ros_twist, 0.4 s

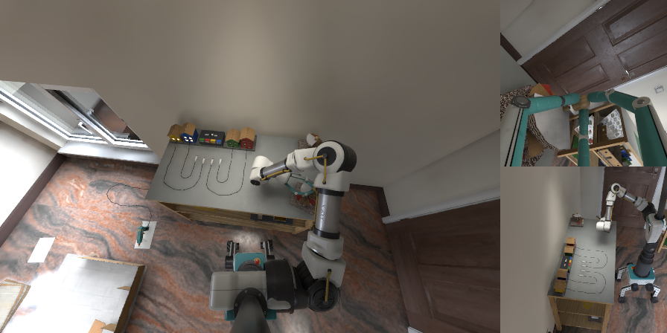R 431 -326 168, -32 -91 -26, -86 17 48, 14, tips 0 -12 198, 12 6 199, -12 7 199. Base. Camera 145 -6 965, 46 -1 -89, -2 -100 0

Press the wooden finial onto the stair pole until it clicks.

twist: {linear: {x: 0.000, y: 0.000, z: -0.020}, angular: {x: -0.02, y: 0.01, z: 0.00}}
gripper: {position: 0.010}
thumb: {thumb_x: 0.000, thumb_y: 0.000, thumb_z: 0.000}
index: {index_x: 0.000, index_y: 0.000, index_z: 0.000}
middle: {middle_x: 0.000, middle_y: 0.000, middle_z: 0.000}
cmd_vel: {linear: {x: 0.000, y: 0.000}, angular: {z: 0.000}}
